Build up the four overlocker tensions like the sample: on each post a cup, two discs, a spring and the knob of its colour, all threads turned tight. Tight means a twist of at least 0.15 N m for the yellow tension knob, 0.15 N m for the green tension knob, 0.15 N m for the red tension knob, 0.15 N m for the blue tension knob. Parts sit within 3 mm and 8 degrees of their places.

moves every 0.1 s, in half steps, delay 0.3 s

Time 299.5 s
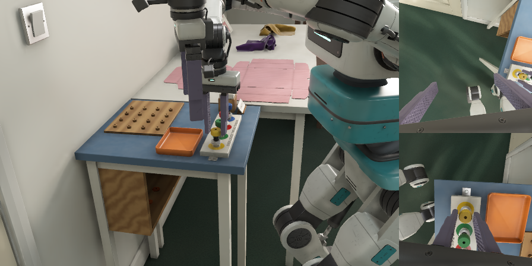C526 R509626502500600500406500533035e517544576 L496578440500600500488500599128e550523389

hold
hold
R500500500498500500492
hold
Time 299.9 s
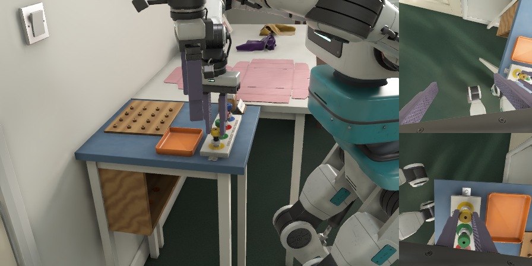C526 R509626502500600500405500533028e517544575 L496578440500600500488500599128e550523389

R500500500500500500500
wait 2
R500500500500546500500
R500500500500592500500
R500500500500606500500
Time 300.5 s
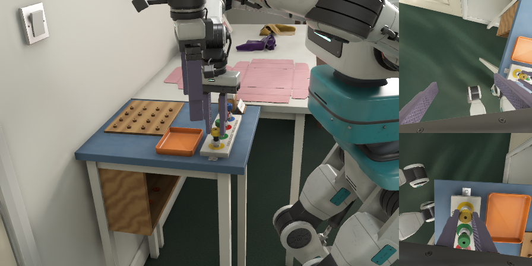C526 R509626502500600500405500533028e517544576 L496578440500600500488500599128e550523389

R500500500500606500500e500494496
R500500500500606500500
R500500500500608500500
R500502500500608500500e500492494
